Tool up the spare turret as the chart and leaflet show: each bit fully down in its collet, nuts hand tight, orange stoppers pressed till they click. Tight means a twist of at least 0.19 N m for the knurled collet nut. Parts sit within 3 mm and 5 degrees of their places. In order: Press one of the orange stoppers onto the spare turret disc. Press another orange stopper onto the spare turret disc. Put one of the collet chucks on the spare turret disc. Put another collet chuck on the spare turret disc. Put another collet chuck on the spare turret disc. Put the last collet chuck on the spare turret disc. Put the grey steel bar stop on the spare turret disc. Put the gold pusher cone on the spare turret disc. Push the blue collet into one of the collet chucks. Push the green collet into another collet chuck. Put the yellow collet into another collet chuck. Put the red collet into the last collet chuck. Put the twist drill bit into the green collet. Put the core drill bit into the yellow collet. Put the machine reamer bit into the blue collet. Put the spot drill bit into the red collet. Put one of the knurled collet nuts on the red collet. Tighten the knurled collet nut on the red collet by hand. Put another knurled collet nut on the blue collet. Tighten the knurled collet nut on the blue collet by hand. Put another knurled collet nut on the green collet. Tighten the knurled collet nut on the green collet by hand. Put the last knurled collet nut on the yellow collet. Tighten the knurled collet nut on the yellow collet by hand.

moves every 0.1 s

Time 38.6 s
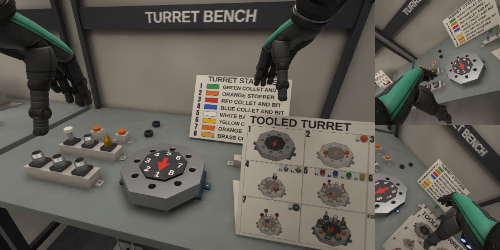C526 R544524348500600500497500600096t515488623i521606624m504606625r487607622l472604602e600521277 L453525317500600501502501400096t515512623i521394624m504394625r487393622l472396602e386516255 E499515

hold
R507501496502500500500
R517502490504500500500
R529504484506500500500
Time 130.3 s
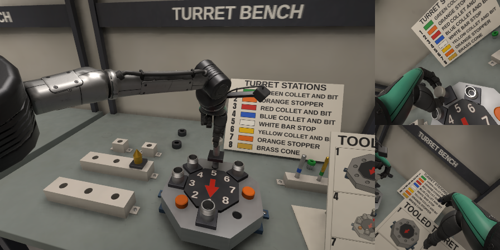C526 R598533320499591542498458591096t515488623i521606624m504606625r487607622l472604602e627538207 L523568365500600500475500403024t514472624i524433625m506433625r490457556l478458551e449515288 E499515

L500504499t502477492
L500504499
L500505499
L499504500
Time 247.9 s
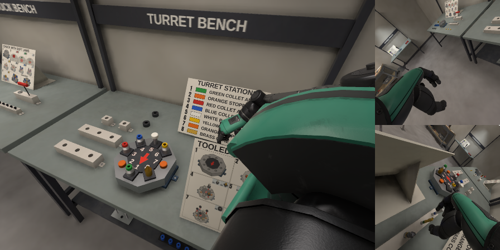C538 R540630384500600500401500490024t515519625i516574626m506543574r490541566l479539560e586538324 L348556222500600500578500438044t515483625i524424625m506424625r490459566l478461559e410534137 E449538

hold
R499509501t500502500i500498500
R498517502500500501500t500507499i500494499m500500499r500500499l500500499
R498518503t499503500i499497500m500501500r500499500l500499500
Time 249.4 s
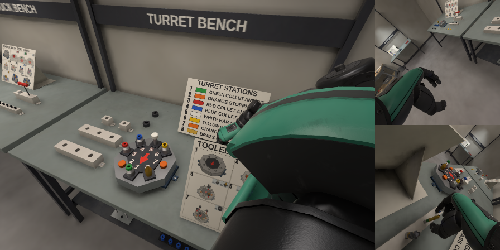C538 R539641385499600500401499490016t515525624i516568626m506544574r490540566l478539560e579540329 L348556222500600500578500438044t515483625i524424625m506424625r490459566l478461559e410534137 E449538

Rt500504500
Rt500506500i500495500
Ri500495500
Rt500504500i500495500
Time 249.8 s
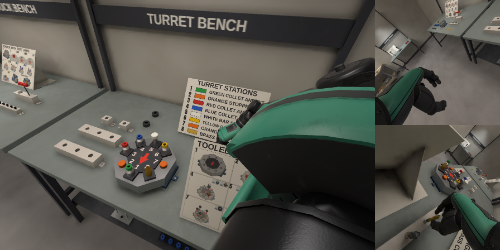C538 R539641385499600500401499490007t515531625i516562626m506544574r490540566l478539560e579540329 L348556222500600500578500438044t515483625i524424625m506424625r490459566l478461559e410534137 E449538

Rt500505500i500494500
Rt499505500i500495500
Rt500505500i501494500
Rt500505500i501494500
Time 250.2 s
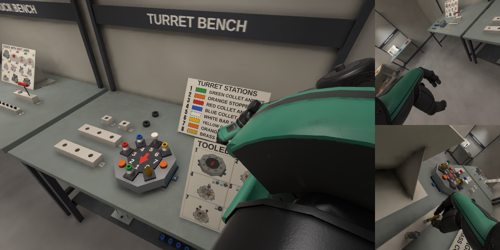C538 R539641385499600500401499490000t515535625i516557626m506544574r490540566l478539560e579540329 L348556222500600500578500438044t515483625i524424625m506424625r490459566l478461559e410534137 E449538

Rt501505498i501495498m500500499l500500499
Rt501509497i501490496m500500497r500500497l501500497
Rt501514495i502487494
Rt501513495m500500497r500500497
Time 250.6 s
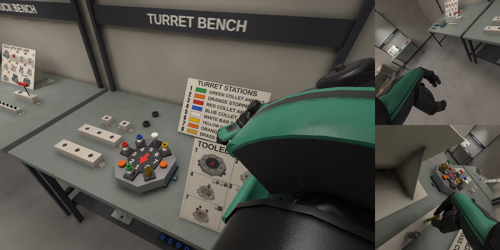C538 R539641385499600500401499490000t515536625i516556625m506544572r490540563l479539557e579540329 L348556222500600500578500438044t515483625i524424625m506424625r490459566l478461559e410534137 E449538

R500494500t501514495i502487495m500500497r500500497l501500497
R500484500m500500497
R498475500m500500497r500500497
R496470499t502513496m500500497r500500497l500500498
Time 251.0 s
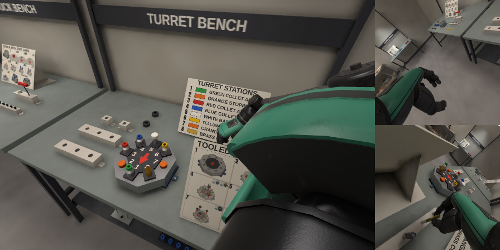C538 R539634385499600501401499490000t515536624i516556625m506544568r491540560l479539555e583539326 L348556222500600500578500438044t515483625i524424625m506424625r490459566l478461559e410534137 E449538

R486467497
R472464493499501500500m500500497r499501497l500500498
R461463491499503500500
R456463491500504500500m500500497l500501499e505497493
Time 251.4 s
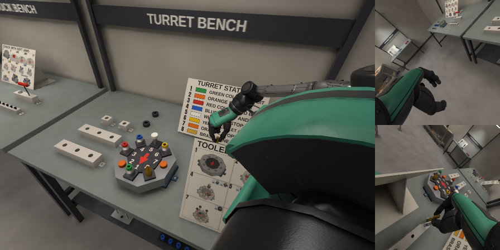C538 R527619382499600500400499492000t515536624i516556625m506544565r490541557l479539552e587537322 L348556222500600500578500438044t515483625i524424625m506424625r490459566l478461559e410534137 E449538

R454464491500505500500e503499497
R454464490500504500500m500501498r500501499l500501499
R453466489500504501500
R452469489500504501500
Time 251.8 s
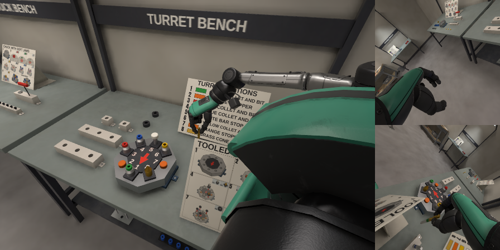C538 R510606379499600501400499497000t515536624i516556625m506545563r490541557l478541552e587536322 L348556222500600500578500438044t515483625i524424625m506424625r490459566l478461559e410534137 E449538

R450473489499504500500r500502499l500501499
R447476489499504500500
R446481488500504500500
R445485488500504500500
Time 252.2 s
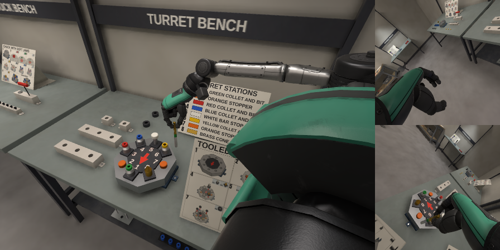C538 R486596373500600500400500504000t515536624i516556625m506545563r490543556l478542551e581536329 L348556222500600500578500438044t515483625i524424625m506424625r490459566l478461559e410534137 E449538

R444490487500504501500
R443495487500504501500
R444501487501504500500
R444507488501505500500
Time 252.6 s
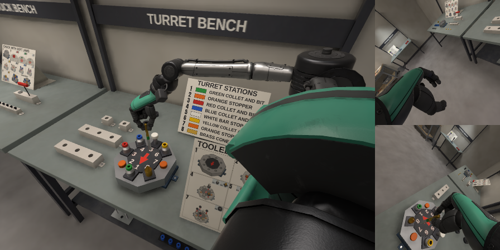C538 R462594368500600500400500509000t515536624i516556625m506545563r490543556l478542551e567537338 L348556222500600500578500438044t515483625i524424625m506424625r490459566l478461559e410534137 E449538

R446514488500505501500
R451523489500504501500e460506514
R464528492501503500500e466504510
R481527496501502500500
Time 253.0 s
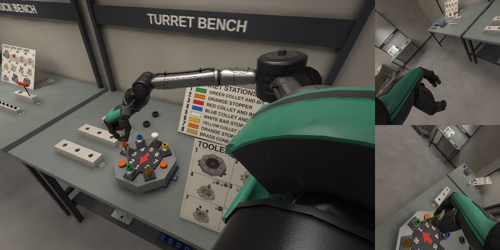C538 R444604364500600500401500514000t515536624i516556625m506545563r490543556l478542551e550539344 L348557222500600500578500438044t515483625i524424625m506424625r490459566l478461559e410533137 E449538

R494521499
R500510500
R501502500
hold
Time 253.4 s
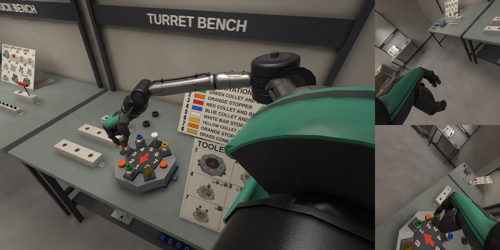C538 R443608363500600500401500515000t515536624i516556625m506545563r490543556l478542551e547541345 L348556222500600500578500438044t515483625i524424625m506424625r490459566l478461559e410534137 E449538

hold
hold
R500501500
R500503499
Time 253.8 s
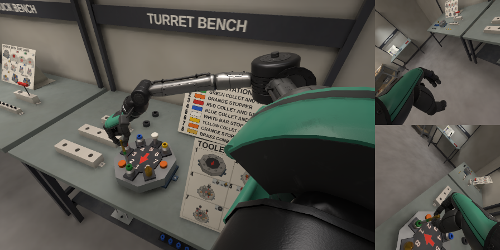C538 R443608363500600500401500515000t515536624i516556625m506545563r490543556l478542551e548541345 L348556222500600500578500438044t515483625i524424625m506424625r490459566l478461559e410534137 E449538

R501505499
R501505499
R500505499
R500504499
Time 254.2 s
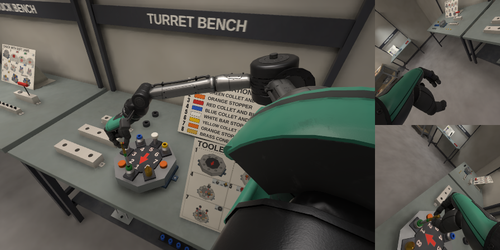C538 R443610363500600500401500515000t515536624i516556625m506545563r490543556l478542551e547541345 L348556222500600500578500438044t515483625i524424625m506424625r490459566l478461559e410534137 E449538

R500504500
R500503500
R500503500
hold
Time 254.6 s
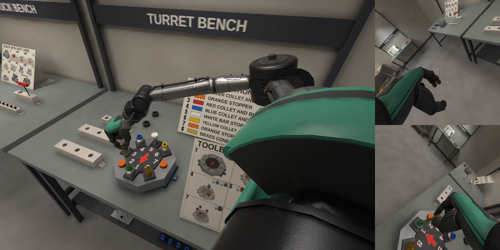C538 R443612363500600500401500515000t515536624i516556625m506545563r490543556l478542551e547542345 L348556222500600500578500438044t515483625i524424625m506424625r490459566l478461559e410534137 E449538

R500502500
R500502500
R500502500
R500502500t503514495
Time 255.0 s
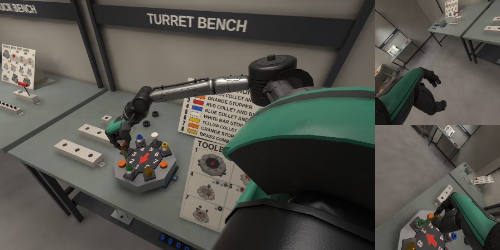C538 R443613363500600500401500515000t515536624i516556625m506545563r490543556l478542551e547542345 L348556222500600500578500438044t515483625i524424625m506424625r490459566l478461559e410534137 E449538

R500504499
R500505499
R501506500
R501506500
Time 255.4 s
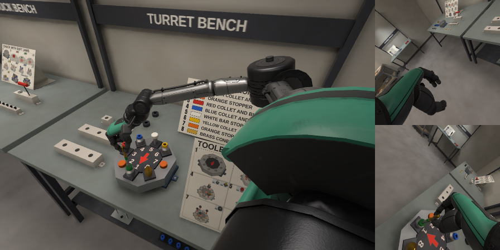C538 R443615363500600500401500515000t516537624i516556626m506545563r490543556l478542551e546543345 L348556222500600500578500438044t515483625i524424625m506424625r490459566l478461559e410534137 E449538

R500506500
R500505500
R500505500
R500505500
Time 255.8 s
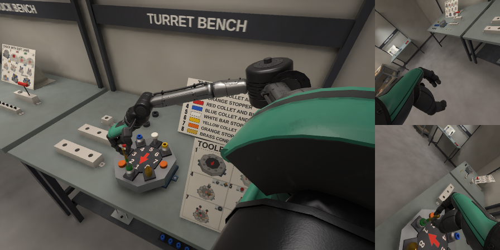C538 R443618363500600500401500515000t516537624i516556626m506545563r490543556l478542551e546544345 L348556222500600500578500438044t515483625i524424625m506424625r490459566l478461559e410534137 E449538

R500506499
R500506499
R500505500
R500505500
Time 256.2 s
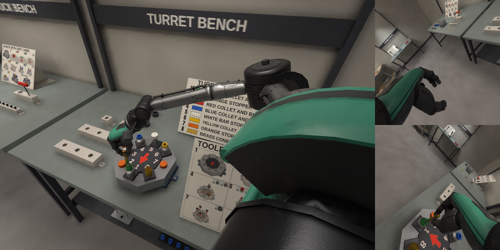C538 R443620363500600500401500515000t516537624i516556626m506545563r490543556l478542551e545544345 L348556222500600500578500438044t515483625i524424625m506424625r490459566l478461559e410534137 E449538

R500505500
R500506500
R500505500
R500504500t501513496
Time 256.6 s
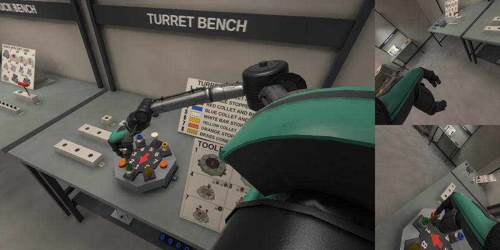C538 R443623363500600500401500515000t516537624i516556626m506545563r490543556l478542551e545545345 L348556222500600500578500438044t515483625i524424625m506424625r490459566l478461559e410534137 E449538

R500503500
R500504500
R500503500
R500499500
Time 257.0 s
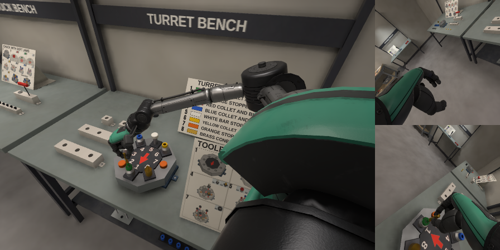C538 R443623363500600500401500515000t516536624i516556625m506545563r490543556l478542551e544546345 L348556222500600500578500438044t515483625i524424625m506424625r490459566l478461559e410534137 E449538

hold
R500500500
hold
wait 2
Rt501512496i502488496
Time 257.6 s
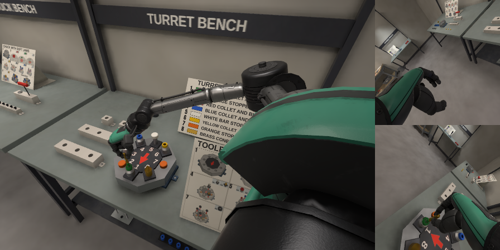C538 R443623363500600500401500515000t516536624i516556625m506545563r490543556l478542551e544546345 L348556222500600500578500438044t515483625i524424625m506424625r490459566l478461559e410534137 E449538

Rt501505498i501494498
Rt500499500i500501500
Rt500499500
Rt500499500i500502500
Rt500498500i499502500
Rt500496500i499504500
Rt500491500i499510500m500498503r500498504l500499504
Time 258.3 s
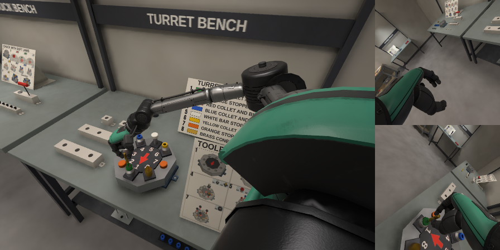C538 R443623363500600500401500515005t515533624i516559626m506545563r490543556l478542551e544546345 L348556222500600500578500438044t515483625i524424625m506424625r490459566l478461559e410534137 E449538

Rt500491500i499511500m500499503r500499504l500499503
Rm500499507r500498507l501498506
Rl500500503
Rr500500504l500500503
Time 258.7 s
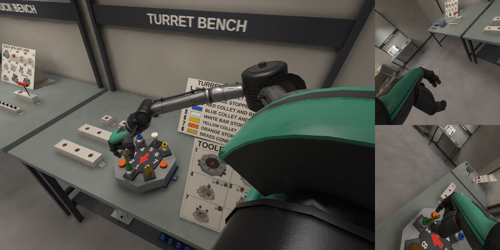C538 R443623363500600500401500515018t515524624i515570626m506543569r490541562l478540556e544546345 L348556222500600500578500438044t515483625i524424625m506424625r490459566l478461559e410534137 E449538

Rm500500502r500500502l500500502
Rm500500502r500500502
Rm500500502
R500490500m500500502r500500502l501500501
R500477500m500500502
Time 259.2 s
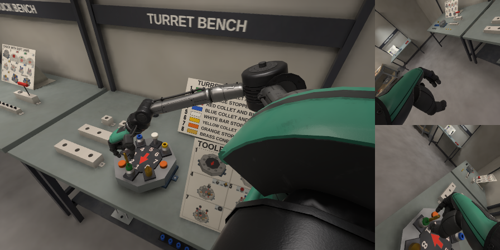C538 R443622363500600500401500515018t515524624i515570626m506543572r490541565l478540558e545545345 L348556222500600500578500438044t515483625i524424625m506424625r490459566l478461559e410534137 E449538

R507466505500499500500m500500502
R516460512500498500500l500499501
R528463520500494500500r500499500
R538471527499491500500
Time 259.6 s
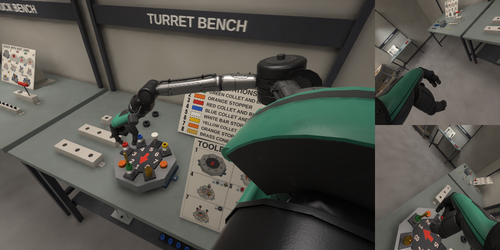C538 R447609366499600500401499513018t515524624i515570626m507543574r490541566l479539559e552541344 L348556222500600500578500438044t515483625i524424625m506424625r490459566l478461559e410534137 E449538

R545480532499489500500
R547486533499488499500
R547491533500488499500
R548494532500489500500
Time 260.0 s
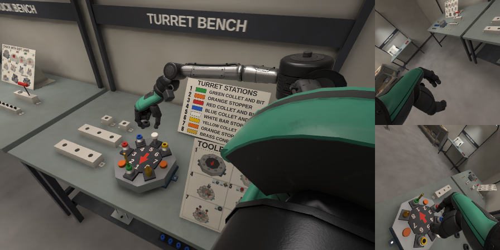C538 R468601381500600500400500495018t515524624i515570626m507543574r490540566l479539560e561539340 L348556222500600500578500438044t515483625i524424625m506424625r490459566l478461559e410534137 E449538

R550496529500490500500
R553500525499490499500
R555504519499489499500
R555508513500489499500
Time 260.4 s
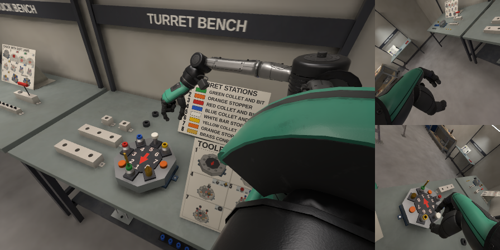C538 R489600391500600500402500480018t515524624i515570626m507543574r490540566l479539560e567539338 L348556222500600500578500438044t515483625i524424625m506424625r490459566l478461559e410534137 E449538

R555512506500489500500
R555516500500490500500
R555519495500490499500
R553521490500490499500
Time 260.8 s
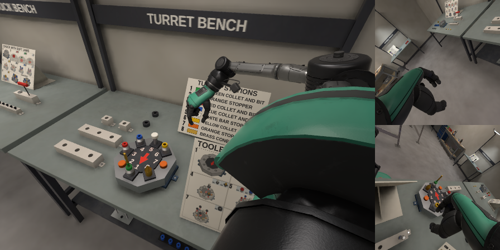C538 R512607392499600500406500466018t515524624i515570626m507543574r490540566l479539560e573537334 L348556222500600500578500438044t515483625i524424625m506424625r490459566l478461559e410534137 E449538

R551524486499490500500
R549525484499490500500
R548526482500489499500
R548527482500488499500e509501493 Le500499500
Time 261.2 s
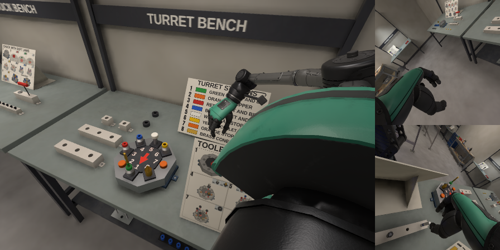C538 R531616387499600500411499454018t515524624i515570626m507543574r490540566l479539560e579535330 L348556222500600500578500438044t515483625i524424625m506424625r490459566l478461559e410534137 E449538

R546528482499489500500
R544529484500492500500
R536528486500495499500
R524524491
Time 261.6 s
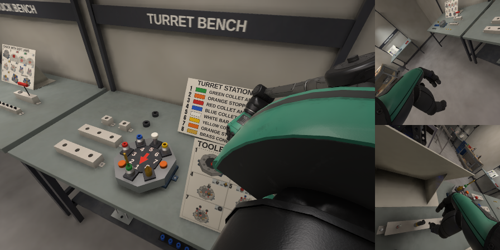C538 R551629379500600500419500442018t515524624i515570626m507543574r490540566l479539560e581536328 L348556222500600500578500438044t515483625i524424625m506424625r490459566l478461559e410533137 E449538

R512515495
R505507498
hold
hold
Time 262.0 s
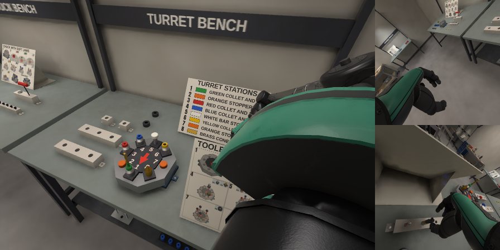C538 R554634378500600500419500442018t515524624i515570626m507543574r490540566l479539560e580537329 L348556222500600500578500438044t515483625i524424625m506424625r490459566l478461559e410533137 E449538

R499499500
hold
hold
R499508502500499501500
R498517503
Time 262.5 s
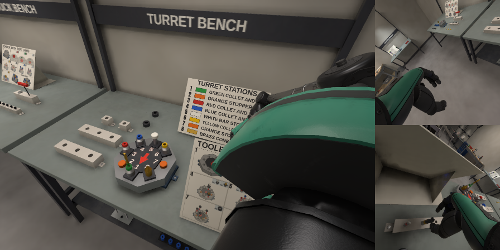C538 R554636378499600500419500441018t515524624i515570626m507543574r490540566l479539560e579538330 L348556222500600500578500438044t515483625i524424625m506424625r490459566l478461559e410533137 E449538

R498519503
R499517502
R499514501
R500512500
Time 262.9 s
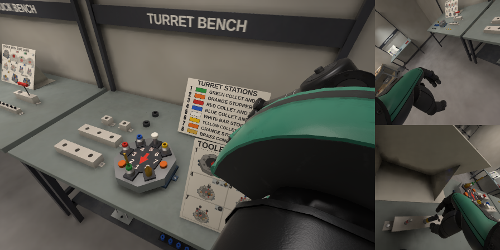C538 R553643379499600500419499441018t515524624i515570626m507543574r490540566l479539560e574542333 L348556222500600500578500438044t515483625i524424625m506424625r490459566l478461559e410533137 E449538

R500508500
hold
hold
hold
Rt500505500i501493500
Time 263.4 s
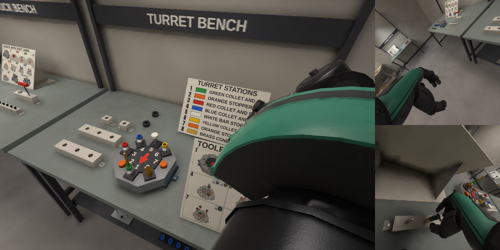C538 R553644379499600500419500441018t515524624i515570626m507543574r490540566l479539560e573543334 L348556222500600500578500438044t515483625i524424625m506424625r490459566l478461559e410533137 E449538

hold
Rt500505500i501493500
Rt500505500i500493500
Ri500494500
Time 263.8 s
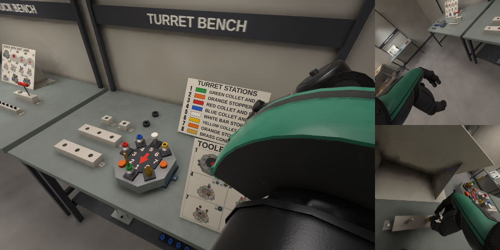C538 R553644379499600500419500441009t515529624i516562626m506543574r490540566l479539560e573543334 L348556222500600500578500438044t515483625i524424625m506424625r490459566l478461559e410533137 E449538

Rt499504500i500493500
Rt500505500i501493500
Rt500501499i501496499
Rt501506498i501493497m500500499r500500499l500500499
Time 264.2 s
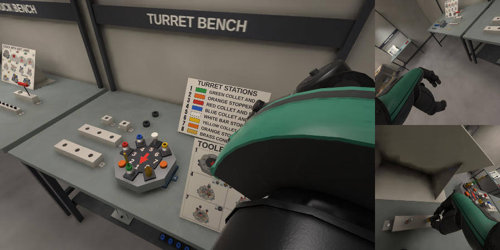C538 R553644379499600500419500441004t515532625i516557627m506543574r490540566l479539560e573543334 L348556222500600500578500438044t515483625i524424625m506424625r490459566l478461559e410533137 E449538

Rt501511496i502489495m500500497r500500497l501500497
Rt501515496i502487495
Rm500500497r500500497l501501497
R500494500m500500497r500500497l501501497
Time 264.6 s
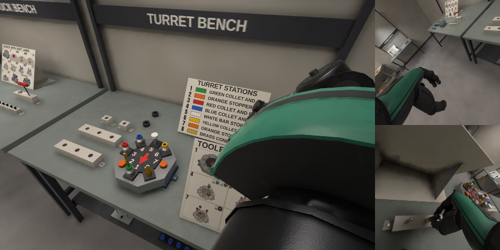C538 R553644379499600500419500441002t515533624i516557626m507543571r490540563l479539556e573543334 L348556222500600500578500438044t515483625i524424625m506424625r490459566l478461559e410533137 E449538

R500485500t502513496m500500497r500500497
R500477500m500500497r500500497l500500498
R499473500m500500497r500500497l500500498
R491470501500501501500
